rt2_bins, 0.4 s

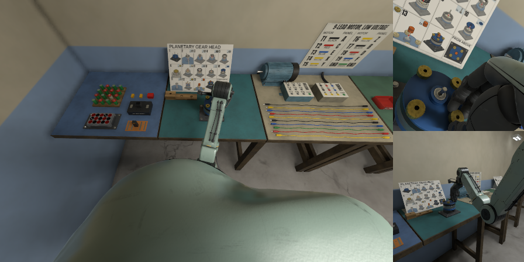R 575 -329 1003, 0 0 -100, 75 -66 0, 12, tips 16 41 148, 31 71 149, 7 73 150, -13 48 74. Base. Camera 94 -21 1652, 48 -17 -86, -33 -94 0

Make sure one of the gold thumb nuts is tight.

0 130 128 129 128 127 20 255 130 132 126 128 127 127 128 124 126 128 129 125 128 128 128
